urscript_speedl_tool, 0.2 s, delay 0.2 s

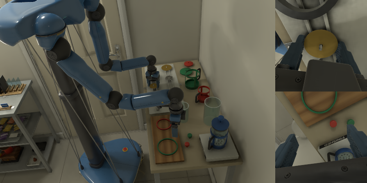R 89 944 826, 0 100 0, 27 0 96, 94. L -13 1116 1421, 0 100 -1, 92 -1 -40, 63. Base. Camera 1136, -8 63 77, 99 12 0

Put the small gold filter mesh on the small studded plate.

speedl(in_tool([0.000, 0.000, 0.000, 0.00, 0.00, 0.00]), a=5) # right
rq_move(0) # right
speedl(in_tool([0.000, 0.000, 0.000, 0.00, 0.00, 0.00]), a=5) # left
rq_move(43) # left
set_base([0.000, 0.000, 0.00])
